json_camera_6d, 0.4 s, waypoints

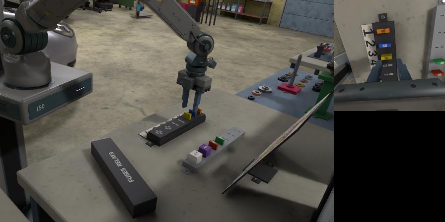R 81 -17 983, -11 89 44, 76 36 -54, 35. Camera 493, 12 -89 -44
{"arm": {"position": [0.081, -0.017, 0.983], "rotation": [0.641, -0.278, 0.716, 0.760, 0.361, -0.540], "gripper": 0.035}}

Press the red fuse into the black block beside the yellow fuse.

{"arm": {"position": [0.102, -0.003, 0.945], "rotation": [0.906, -0.185, 0.381, 0.423, 0.390, -0.818], "gripper": 0.030}}
